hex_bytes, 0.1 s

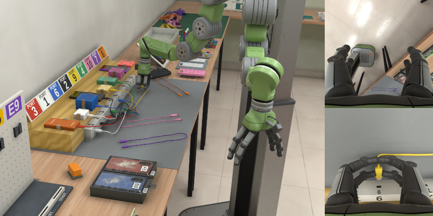R -81 870 2219, -4 100 -1, -22 -1 -98, 0, tips 18 -6 130, 18 5 131, -18 13 130, -18 -14 130. L 294 638 1112, 0 100 0, -93 0 -38, 126, tips 18 74 147, 18 -74 147, -18 -74 147, -18 74 147. Base. Camera 893, 1 41 91, 100 -3 0

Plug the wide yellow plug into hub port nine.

7B87FC817800800800FFF800800800800800800800800800800800800800800800800800800000800800800800800800800800800800800800800800800
